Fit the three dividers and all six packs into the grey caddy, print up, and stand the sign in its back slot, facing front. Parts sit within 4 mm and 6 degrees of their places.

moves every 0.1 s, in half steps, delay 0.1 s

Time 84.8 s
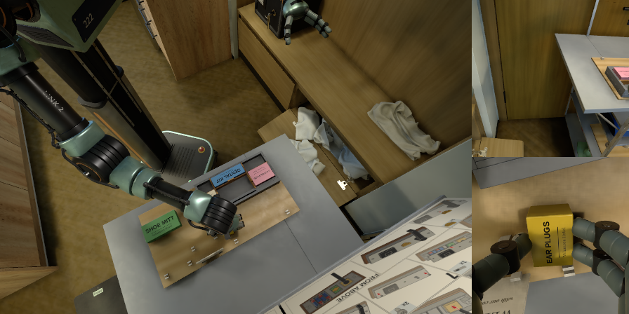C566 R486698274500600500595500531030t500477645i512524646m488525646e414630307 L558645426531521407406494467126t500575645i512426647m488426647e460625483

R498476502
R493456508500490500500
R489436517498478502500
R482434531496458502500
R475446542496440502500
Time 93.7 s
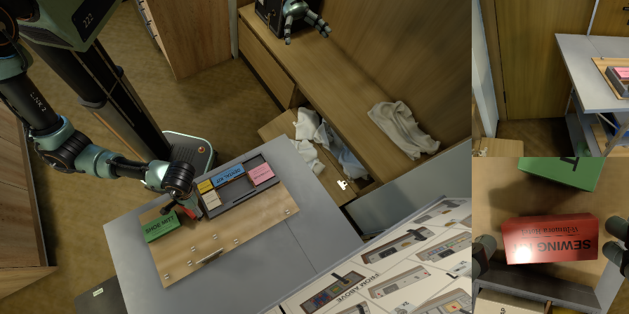C566 R454699291489599488426500568090t500446645i512552647m488553647e383639317 L558645426531521407406494467126t500575645i512426647m488426647e460625483

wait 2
Rt500508500i500496500m500496500
Rt500509500i500495500m500495500
Rt500507500m500495500
Rt500501500i500495500m500495500
Ri500495500m500495500
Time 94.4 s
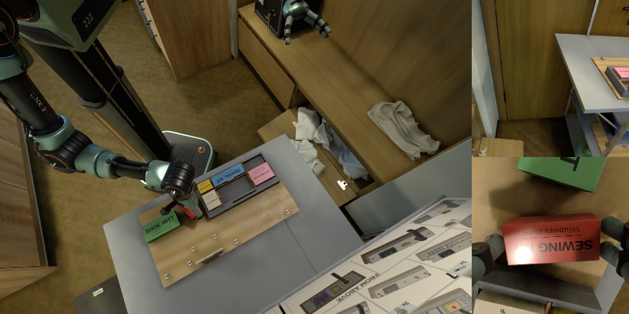C566 R454699291489599488426500568077t500453645i512547647m488548647e383639317 L558645426531521407406494467126t500575645i512426647m488426647e460625483

Rt500501500i500495500m500495500
Rt500497500i500499500m500500501
Rt500504500i500497500m500497500
Rt500510500i500494500m500493500
Rt500514499i500490499m500489499
Ri500490499
Rt500514499i500487499m500487499
hold
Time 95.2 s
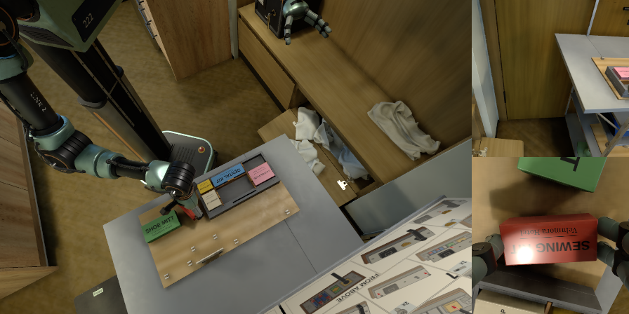C566 R454699291489599488426500568072t500454645i512543646m488544647e383639317 L558645426531521407406494467126t500575645i512426647m488426647e460625483

hold
R498488500
R500474502500502498500
R511450511498514496500
R529432522497530492500
R550436535499550488500
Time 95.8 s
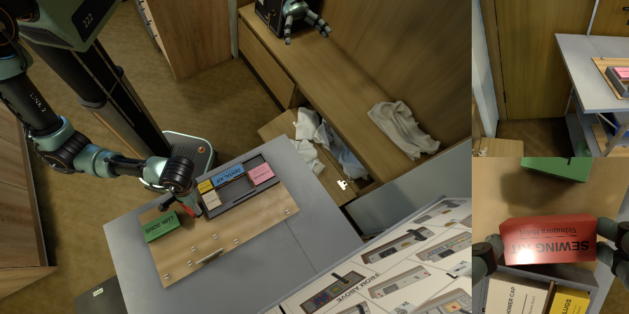C566 R456691292490599488432502573072t500454645i512543647m488543647e383638317 L558645426531521407406494467126t500575645i512426647m488426647e460625483

R567450549501566486500
R577472555503574486500
R579490555507576488500
R577496553511576491500
R577498553512576495500
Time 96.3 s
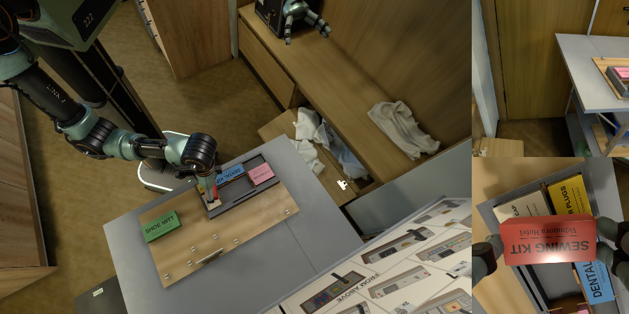C566 R476683306496600495489504599072t500454645i512543647m488543647e400640327 L558645426531521407406494467126t500575645i512426647m488426647e460625483

R579498553516576499500
R581498553520576503500
R579502553519578509500
R579506553519578513500
R573508549519572515500
